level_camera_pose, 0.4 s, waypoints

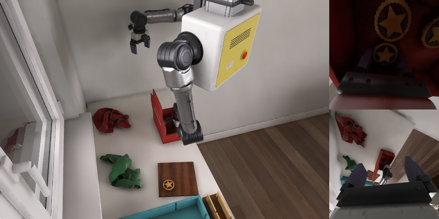R -140 669 1285, 0 100 0, 67 0 74, 94. L 75 1096 1028, -10 99 -3, -29 0 96, 56. Base. Camera 1117, 0 67 74, 100 0 0
R465667571500600500567500574094 L519774507490599497471500596056 B500500500

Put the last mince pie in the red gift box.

L519772507490599497471500596065
